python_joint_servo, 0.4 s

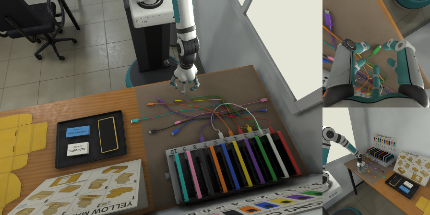R joints -10 24 121 1 28 -77, 529 88 868, 12 3 -99, 7 100 4, 61, tips 0 -39 147, 37 -12 147, 23 31 146, -23 31 147, -37 -12 147. Torso joints 654. Base. Camera 929 -98 1599, -38 6 -92, 20 98 -2
arm.servo_j([-0.179, 0.425, 2.106, 0.018, 0.485, -1.336])
arm.gripper.move(0.061)
arm.move_thumb(0.000, -0.039, 0.147)
arm.move_index(0.037, -0.012, 0.147)
arm.move_middle(0.023, 0.031, 0.146)
arm.move_ring(-0.023, 0.031, 0.147)
arm.move_little(-0.037, -0.012, 0.147)
torso.move(0.654)
base.move(0.000, 0.000, 0.000)

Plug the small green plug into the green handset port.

arm.servo_j([-0.187, 0.496, 2.028, -0.031, 0.496, -1.123])
arm.gripper.move(0.062)
arm.move_thumb(0.000, -0.039, 0.146)
arm.move_middle(0.023, 0.031, 0.147)
arm.move_little(-0.036, -0.012, 0.146)
